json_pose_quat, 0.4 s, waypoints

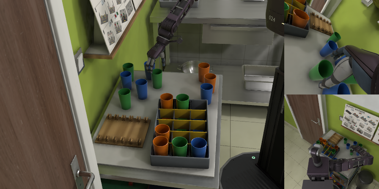R 467 -362 120, 0 0 -100, 97 25 0, 73, tips 13 -3 105, 20 82 105, 5 83 105, -8 34 56, -18 33 50. Base. Camera 1060 858 934, -31 -75 -58, -90 43 -7
{"arm": {"position": [0.467, -0.362, 0.120], "rotation": [0.002, 0.613, 0.790, 0.000], "gripper": 0.073, "thumb": [0.013, -0.003, 0.105], "index": [0.020, 0.082, 0.105], "middle": [0.005, 0.083, 0.105], "ring": [-0.008, 0.034, 0.056], "little": [-0.018, 0.033, 0.050]}, "base": [0.000, 0.000, 0.000]}

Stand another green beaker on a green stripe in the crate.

{"arm": {"position": [0.469, -0.362, 0.093], "rotation": [0.000, 0.613, 0.790, 0.001], "gripper": 0.063, "thumb": [0.013, 0.003, 0.105], "index": [0.020, 0.076, 0.106], "middle": [0.006, 0.076, 0.105]}}
